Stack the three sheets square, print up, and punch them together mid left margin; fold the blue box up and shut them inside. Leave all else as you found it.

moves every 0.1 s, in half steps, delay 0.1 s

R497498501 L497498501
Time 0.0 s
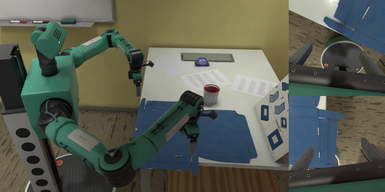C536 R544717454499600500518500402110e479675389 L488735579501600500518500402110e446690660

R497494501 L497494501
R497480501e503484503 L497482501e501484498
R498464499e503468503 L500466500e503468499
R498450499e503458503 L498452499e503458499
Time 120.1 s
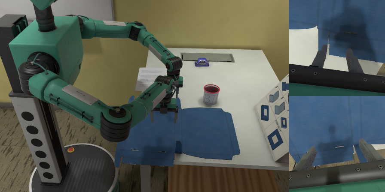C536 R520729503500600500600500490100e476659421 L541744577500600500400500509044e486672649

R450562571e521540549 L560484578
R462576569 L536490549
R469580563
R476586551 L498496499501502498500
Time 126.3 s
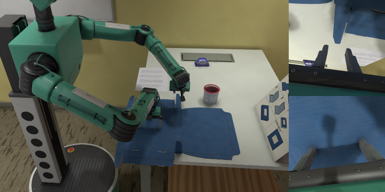C536 R505760526499600500600501490100e481679440 L550741581506581558400500509040e498668622

hold
R498516499 L502500518475500503460e490492546
R498514499 L506498535452500507500
L507494548441500507500
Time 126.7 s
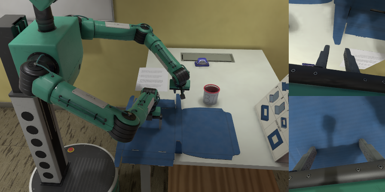C536 R505760526499600500600501490100e481679440 L550741583505587549400500509023e497668626

R498514499 L506496545439500506500
L505498541439500506500
L505504536439498506500
L503522531439498506500
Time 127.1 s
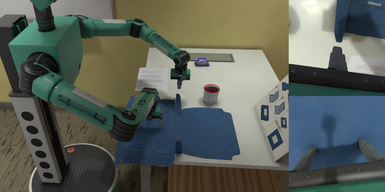C536 R505760526499600500600501490100e481679440 L551740592501600509401500510000e488668649

L502538527439500506500e451538552
L501548520439500506500
L502550512440498504500
L497558492447498505500
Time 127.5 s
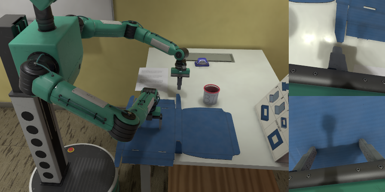C536 R505760526499600500600501490100e481679440 L552748598496594466400500510000e477676661

L496558473455500504500
L496540462473500502500
L495516464487500501500
L495498468
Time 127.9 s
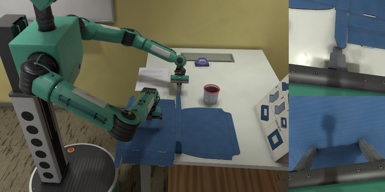C536 R505760526499600500600501490100e481679439 L552758593494581442400500510000e473688659

L496494473
L496484477e508490497
L496474479503500499500
L496458473509500499500
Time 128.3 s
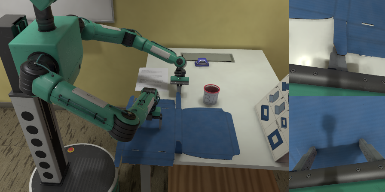C536 R505760526499600500600501490100e481679440 L551756588494581441400500510000e473688658

L497448458515500500500
L495450447525500497500
L491460441532500495500
L491470436536500497500
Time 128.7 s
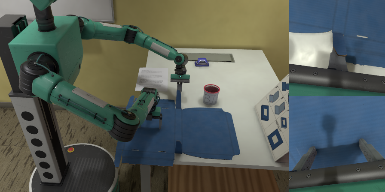C536 R505760526499600500600501490100e481679440 L550747579496588453400500509000e477682657

L492480434538500496500
L492492432538500496500
L493502431538500498500e554474414
L491516430533500498500
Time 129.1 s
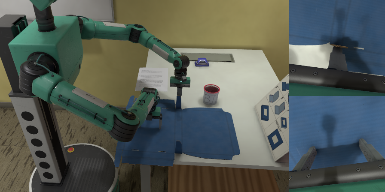C536 R505760526499600500600501490100e481679440 L549744565498597477400500509000e487676646

L492524432529502497500
L490536438523502496500
L492538443519500497500
L494528465
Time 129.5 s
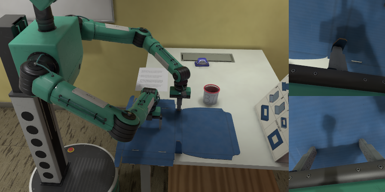C536 R505760526499600500600501490100e481679440 L548750551500600497400500510000e495675628

L498504488
L500468515500500500500
L502434529
L503418536
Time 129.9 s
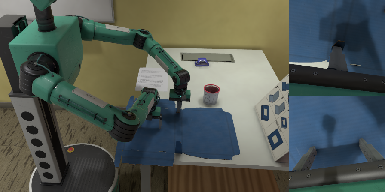C536 R505760526499600500600501490100e481679440 L547748550500600500400500510000e496675623

L503418536e501456535
L502420538
L505424536
L502452522
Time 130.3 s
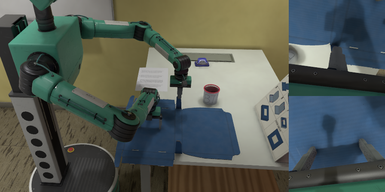C536 R505760526499600500600501490100e481679440 L548731557501600500400501510000e496666632

hold
hold
hold
hold
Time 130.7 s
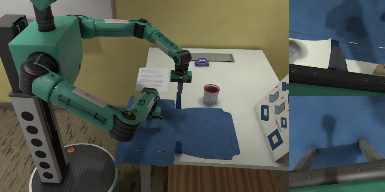C536 R505760526499600500600501490100e481679440 L548727559500600500400500510000e495663634

hold
R498518499 L500484500
R498520499 L495476502499498497540
L478494513490490477540
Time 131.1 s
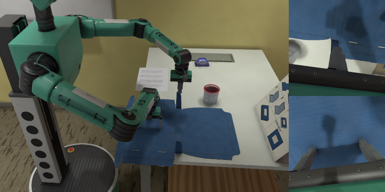C536 R505760526499600500600501490100e481679440 L548725559500600500400500509000e495663634

R498522499 L455526521482482454540
L435538524476476445539
L425536515474474447500
L421534505472472452500
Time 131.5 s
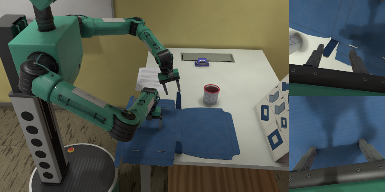C536 R505760526499600500600501490100e481679440 L538729563532594489405532494060e487667650

L417530497470472456500
L413526491471472460500
L407526485471472465500
L401524478469470468500e454588497
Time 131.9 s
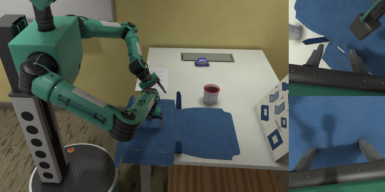C536 R505760526499600500600501490100e481679440 L520735562562576481423554467060e474680662

L395522471468468472500e454598480
L392520463467468476500e455606463
L390520458467468480500e450612446
L391522455467468487500e447612434
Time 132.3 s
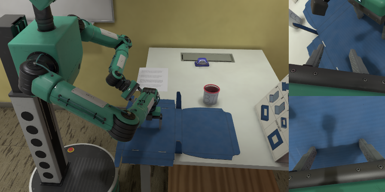C536 R505760526499600500600501490100e481679440 L497740556579558481444555439060e464700659

L391524450465468490500e442608425
L393526445465468497500e434604416
L396532442462468502500e427594413
L404544438460466510500e419584412
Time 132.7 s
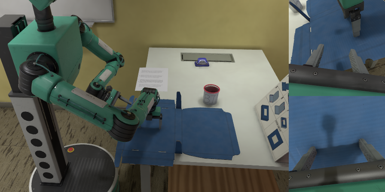C536 R505760526499600500600501490100e481679440 L475745545585550486463538415060e452723644

L416560436459464516500e395578422
L448582443461464528500e388562440
L477594454463468533500e414538462
L494566476476480523500
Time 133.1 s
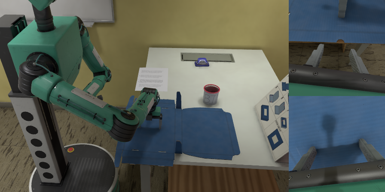C536 R505760526499600500600501490100e481679440 L461760533580559492485508402060e431739628

hold
L502502501499500502500
hold
L504500500
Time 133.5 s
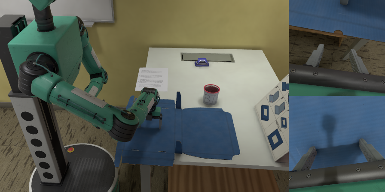C536 R505760526499600500600501490100e481679440 L460765530577564493490500400060e425741625

L518498498
L533498498
L540496497
L538496496
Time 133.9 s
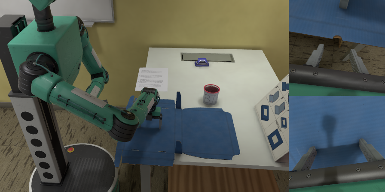C536 R505760526499600500600501490100e481679440 L465765530577564493490500400060e427741625

L523486496e520496497
L509476499
L504470500
L509468499
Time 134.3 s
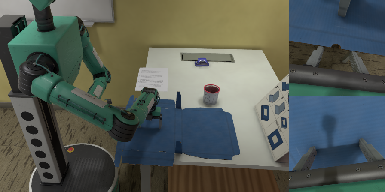C536 R505760526499600500600501490100e481679440 L469762530576565493490500400060e430740624

L513468499
L518468498
L523472496
L527474496499500497500
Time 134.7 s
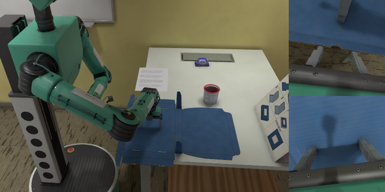C536 R506760526499600500600501490100e481679440 L471758530575565493490500400060e432740624

R493522497 L532476495e526492495
L536480497
L538488496
L538494496
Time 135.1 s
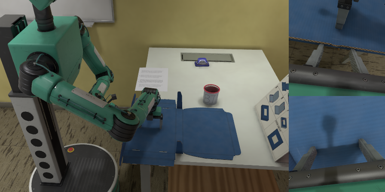C536 R506760526500600500600501490099e481679440 L475755529575566492490500401060e435739623

L538498498
L538504498
L535510499
L530516499
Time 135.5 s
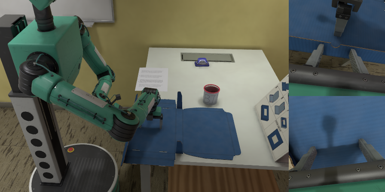C536 R506760526500600501600501490099e481679440 L481756528576565492490500401060e437738622

L523512501
hold
hold
L519508501
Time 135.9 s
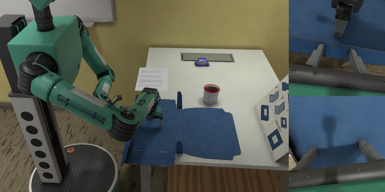C536 R506760526500600501600500490098e481679440 L482756528575565492490500401060e438738622

L510502502e509496504
L499494504
L488490504
L476488506
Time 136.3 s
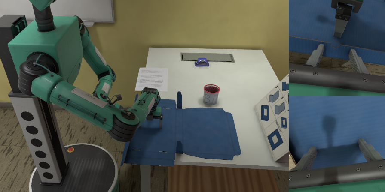C536 R506760526500600501600501490098e481679440 L481755528576565492490500400060e438738622

L470494505
L468500505
L466508504
L469510503e490504504
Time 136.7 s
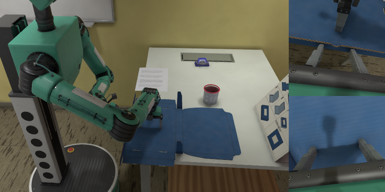C536 R506760526499600501600501490098e481679440 L475754529576564492490500400060e435739622

L480506503
hold
hold
hold
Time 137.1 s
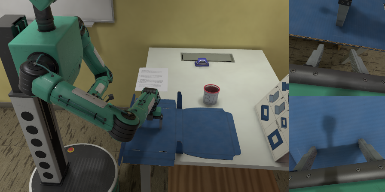C536 R506760526500600501600501490098e481679440 L472755529576564492490500400060e433739623

R494488498 L476490540479490509500
R496458494498504499462 L455480581459480516500e442484602
R492446482501526496500 L455474603451470515500e431472619
R476460463503550497500 L475474600454460512500e437466604
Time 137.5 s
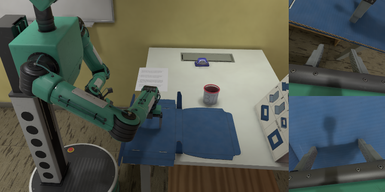C536 R506755525500600500599500487086e481677439 L466753540572568487500481402060e427738633

R471476450504564500500 L502476593463452511500e449472574
R471480450504568500500 L524478587471446512500e464480546
R471482454504568500500 L538484582478442517500e479492520
R472482457504568501500 L546486579483442521500e494500504
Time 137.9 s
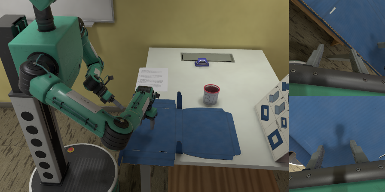C536 R500750515501600503583500444060e475676427 L468748559569572494536458416060e416733650

R472484457504566501500 L545490576484446528500e503502499
R472486457504566501500 L543492575482450534500e504500500
R471488458504566501500 L536496572480456539500e503498503
R472490461504568501500 L528496571477460542500e501496507
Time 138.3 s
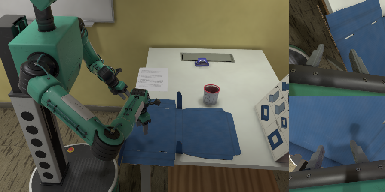C536 R494746506502600504547503412060e468677416 L477746575552585507572461443060e415732651

R472492461504568500500 L517498571473464545500e495492513
R471492460504566500500 L510498566472470543500
R471492460504566500500 L503498542483482528500
R471494460504566500500e456504463 L499500514494494510500
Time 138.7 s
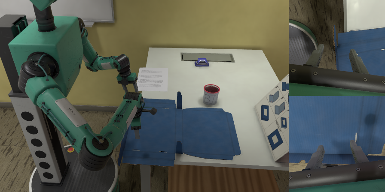C536 R489745498505600506500506400060e459679407 L481746590522597498592478469060e414731654

R469496460506566500500e455500463 L498500499
R471498460505566498500
R469498460505568498500
R467500459505568498500
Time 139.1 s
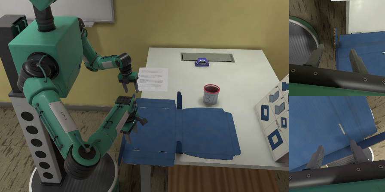C536 R483744489509599506454509412060e449680399 L481746590520598498593480470060e413731654

R465500458506566496500
R465502458504566495500
R463504457505566493500e446496472
R460506454503566493500e445492472
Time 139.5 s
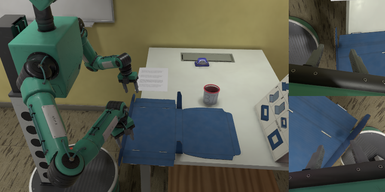C536 R476744481514599504418514445060e437681392 L481746590521598498593480470060e413731654

R459506451503566493500e440494472
R458506453503562493500e443494475
R473504470502540494500
R489500489
